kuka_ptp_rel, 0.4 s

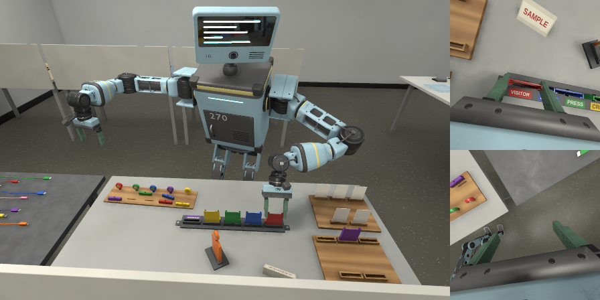R joints 112 86 -88 88 90 -92 1, 407 -603 197, 0 0 -100, 1 -100 0, 110. L joints 81 67 -81 127 38 -76 83, 461 324 78, 49 14 -86, 28 -96 1, 61. Torso joints 453. Base. Camera 1147 351 816, -79 -28 -55, -34 94 1

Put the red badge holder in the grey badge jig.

L: PTP_REL {A1 -0.16, A2 -0.05, A3 -0.04, A4 -0.26, A5 0.04, A6 0.28, A7 -0.04}
L: GRIP(57.3)
